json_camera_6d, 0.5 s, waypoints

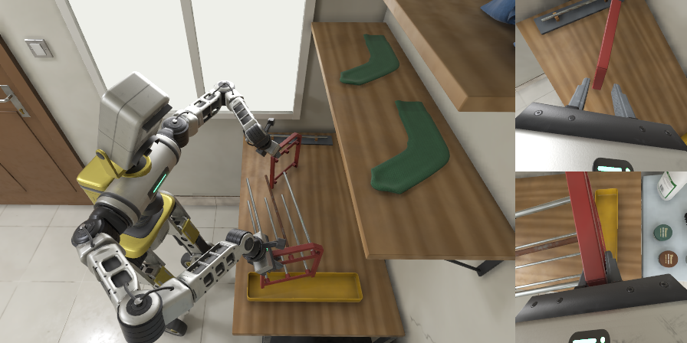R 64 286 957, 53 47 70, 21 73 -65, 17. L 67 -81 1275, 35 26 90, 75 50 -44, 41. Base. Camera 1163, 0 -65 -76
{"right": {"position": [0.064, 0.286, 0.957], "rotation": [0.821, -0.490, -0.294, 0.205, 0.733, -0.649], "gripper": 0.017}, "left": {"position": [0.067, -0.081, 1.275], "rotation": [0.566, -0.824, 0.015, 0.745, 0.504, -0.437], "gripper": 0.041}, "base": [0.000, 0.000, 0.000]}

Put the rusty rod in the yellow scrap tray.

{"right": {"position": [0.063, 0.285, 0.956], "rotation": [0.820, -0.488, -0.299, 0.205, 0.738, -0.642], "gripper": 0.001}, "left": {"position": [0.057, -0.029, 1.191], "rotation": [0.322, -0.758, 0.567, 0.935, 0.160, -0.318], "gripper": 0.041}, "base": [0.000, 0.000, 0.000]}
